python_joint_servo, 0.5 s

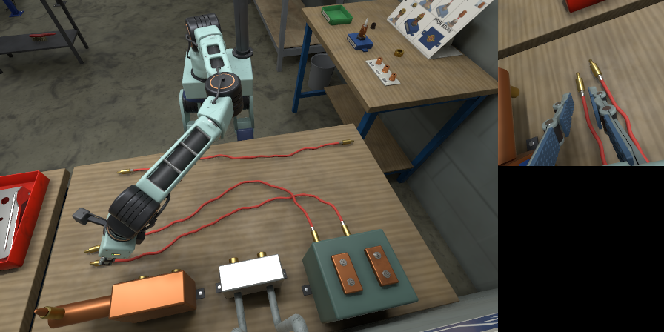R joints -17 87 -88 51 -123 -70 58, 698 -261 941, 2 -57 -82, -100 -4 1, 29. Torso joints 379. Base. Camera 907 104 1592, -57 3 -82, 7 100 -2
arm.servo_j([-0.288, 1.525, -1.532, 0.892, -2.143, -1.220, 1.015])
arm.gripper.move(0.029)
torso.move(0.379)
base.move(0.000, 0.000, 0.000)

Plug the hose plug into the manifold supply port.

arm.servo_j([-0.203, 1.597, -1.501, 0.828, -2.111, -1.144, 1.034])
